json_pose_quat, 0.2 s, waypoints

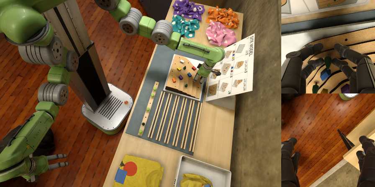R 268 -549 222, 0 0 -100, 54 84 0, 126, tips 18 -74 147, 18 74 147, -18 74 147, -18 -74 147. L 632 339 76, -4 -2 -100, 9 -100 2, 21, tips 19 19 147, 18 -18 146, -18 -17 146, -18 17 146. Base. Camera 608 -349 1028, -22 37 -90, 84 55 1
{"right": {"position": [0.268, -0.549, 0.222], "rotation": [0.001, -0.279, -0.960, 0.001], "gripper": 0.126, "thumb": [0.018, -0.074, 0.147], "index": [0.018, 0.074, 0.147], "middle": [-0.018, 0.074, 0.147], "ring": [-0.018, -0.074, 0.147]}, "left": {"position": [0.632, 0.339, 0.076], "rotation": [0.009, 0.999, 0.045, -0.019], "gripper": 0.021, "thumb": [0.019, 0.019, 0.147], "index": [0.018, -0.018, 0.146], "middle": [-0.018, -0.017, 0.146], "ring": [-0.018, 0.017, 0.146]}, "base": [0.000, 0.000, 0.000]}

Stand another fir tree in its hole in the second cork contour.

{"right": {"rotation": [0.002, -0.279, -0.960, 0.000]}, "left": {"position": [0.632, 0.339, 0.077], "gripper": 0.031, "thumb": [0.019, 0.024, 0.147], "index": [0.018, -0.023, 0.146], "middle": [-0.018, -0.024, 0.145], "ring": [-0.018, 0.024, 0.145]}}
